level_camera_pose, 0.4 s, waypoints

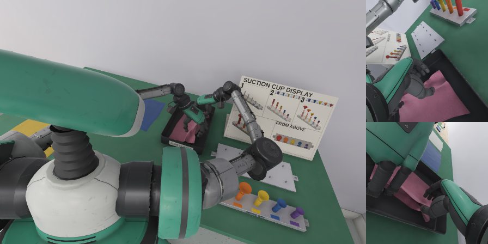R 160 575 711, 1 100 8, -93 -2 37, 24, tips 15 27 125, 21 66 125, 4 66 125, -13 67 122, -28 69 109. L 113 573 576, 2 100 4, -95 1 32, 45, tips 15 -17 124, 21 -77 125, 4 -77 125, -12 -77 121, -28 -80 109. Base. Camera 619, 8 67 74, 99 -11 0
R540644428501600508407498537024t500500500i500500500m500500500r500500500l500500500 L528643394502600504405501532045t500500500i500500500m500500500r500500500l500500500 B500500500

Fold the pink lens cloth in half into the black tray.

R540648428501600508407498537024m500499500 L527647394502600504405501532044t500499500i500502500m500501500r500501500l500502500
